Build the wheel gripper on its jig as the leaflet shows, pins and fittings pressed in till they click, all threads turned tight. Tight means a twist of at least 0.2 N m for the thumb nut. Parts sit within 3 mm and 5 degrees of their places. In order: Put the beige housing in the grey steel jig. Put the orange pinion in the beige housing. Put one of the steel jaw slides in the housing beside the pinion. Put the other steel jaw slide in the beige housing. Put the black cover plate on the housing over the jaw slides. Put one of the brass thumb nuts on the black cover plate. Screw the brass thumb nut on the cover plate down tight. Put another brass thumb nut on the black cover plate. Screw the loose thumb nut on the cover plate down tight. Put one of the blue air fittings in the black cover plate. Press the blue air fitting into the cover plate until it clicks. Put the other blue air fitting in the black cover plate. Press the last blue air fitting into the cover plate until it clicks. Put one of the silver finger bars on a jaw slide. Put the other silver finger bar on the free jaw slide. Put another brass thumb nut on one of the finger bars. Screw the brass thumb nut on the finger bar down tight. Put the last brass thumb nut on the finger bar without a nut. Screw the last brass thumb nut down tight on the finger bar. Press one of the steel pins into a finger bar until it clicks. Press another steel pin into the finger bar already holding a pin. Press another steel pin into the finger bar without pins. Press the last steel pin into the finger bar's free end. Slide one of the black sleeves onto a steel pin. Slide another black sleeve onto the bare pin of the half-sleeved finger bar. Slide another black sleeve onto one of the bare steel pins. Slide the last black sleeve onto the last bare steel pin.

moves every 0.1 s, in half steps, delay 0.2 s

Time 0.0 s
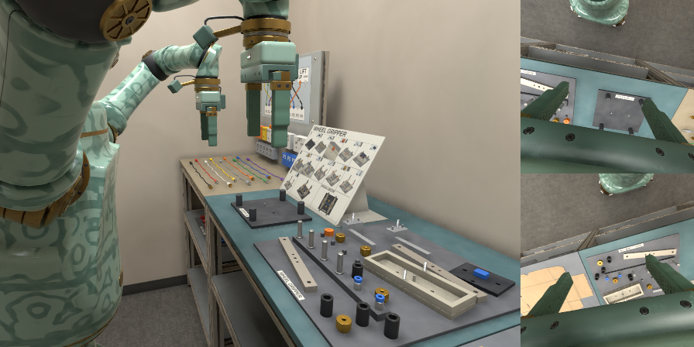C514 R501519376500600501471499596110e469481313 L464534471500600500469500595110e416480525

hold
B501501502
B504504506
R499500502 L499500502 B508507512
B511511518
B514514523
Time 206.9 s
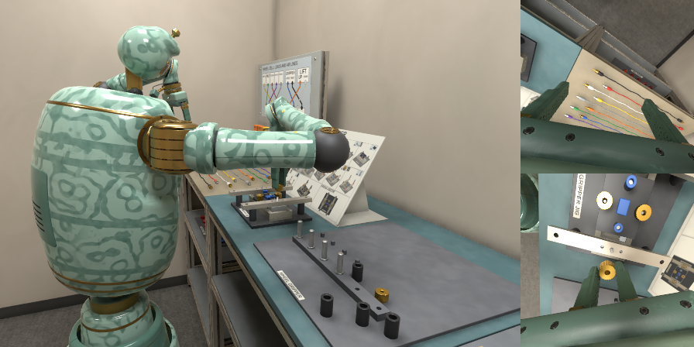C514 R512572494500600499565501576024e533530427 L421534572515598513434500575110e347502581

R502508501
hold
hold
hold
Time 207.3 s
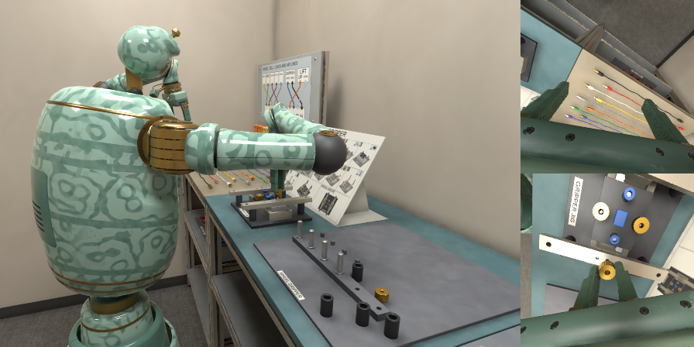C514 R512575495499600500564501577024e533532428 L421534572515598513434500575110e347502581

R498502499
R498506499
R500510500
R500510500
R500510500
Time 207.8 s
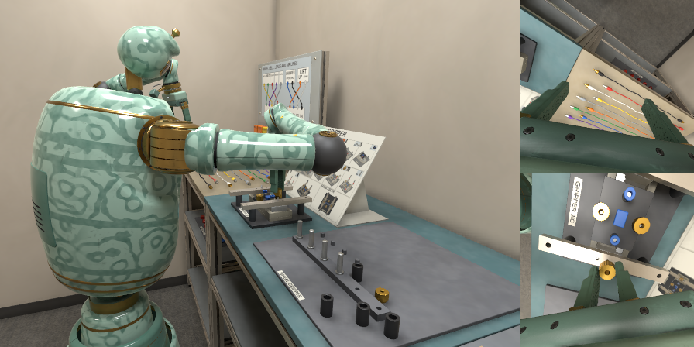C514 R512576495499600500564501576024e533533428 L421534572515598513434500575110e347502581

R498510499
R498498499
hold
hold
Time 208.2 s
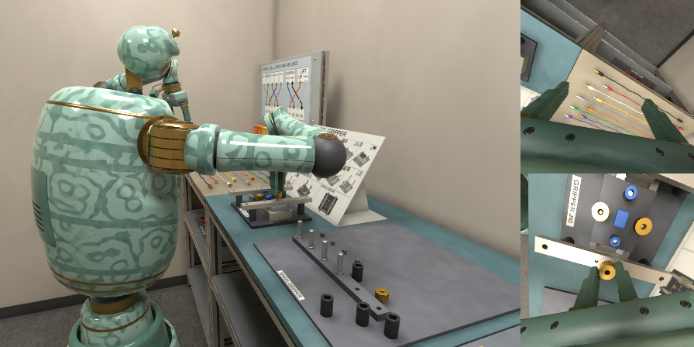C514 R512578495499600500564501576024e533534428 L421534572515598513434500575110e347502581

R500498500
hold
hold
hold
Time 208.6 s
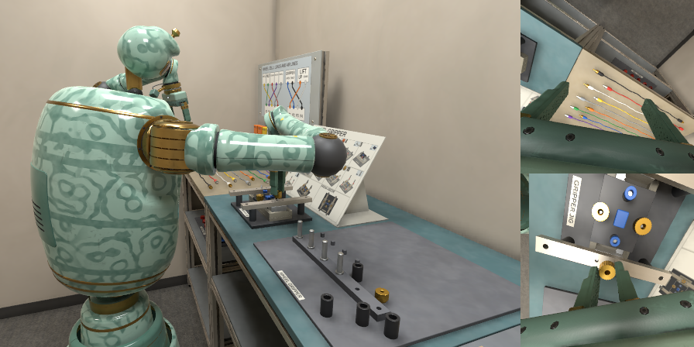C514 R512577495499600500564501576024e533533428 L421534572515598513434500575110e347502581

R499500497
hold
R501500498
R501502498
R498504499
R498506499
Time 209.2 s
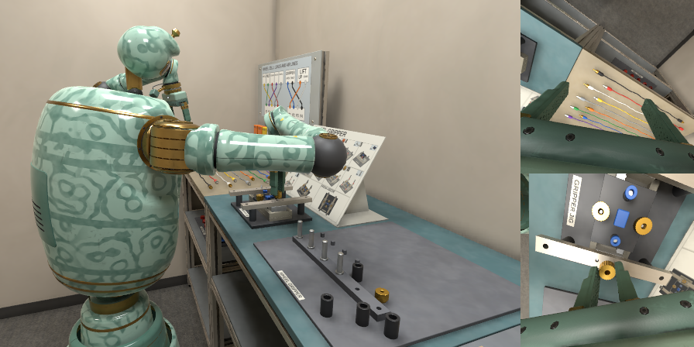C514 R512577495499600500564501576024e533534427 L421534572515598513434500575110e347502581

R500506500
R500506500
hold
hold
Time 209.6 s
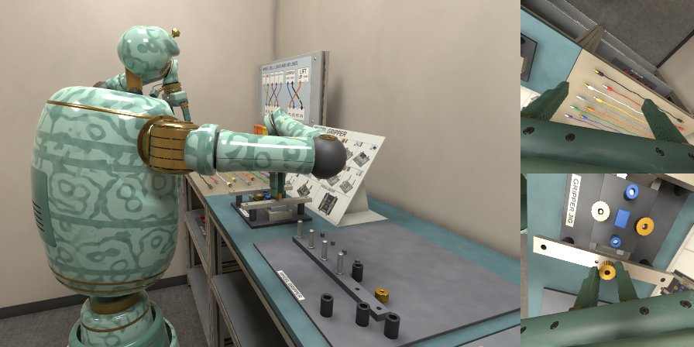C514 R512579495499600500564501576024e533534427 L421534572515598513434500575110e347502581

hold
R500504500500544500500
R500504500500588500500
R500504500500606500500
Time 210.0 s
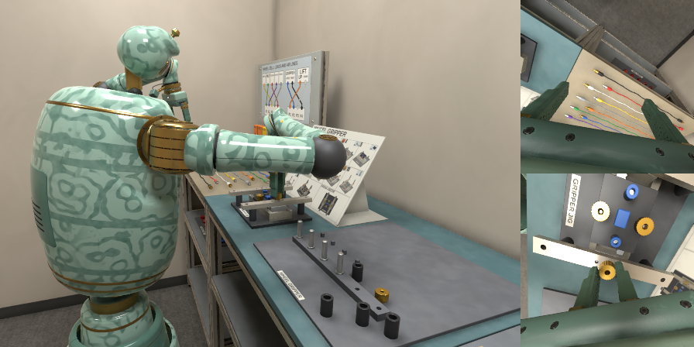C514 R512579495500600500573500568024e533535427 L421534572515598513434500575110e347502581

R500504500500610500500
R500504500502610501500
R500504500502610501500e498514499
R500504500500608500500
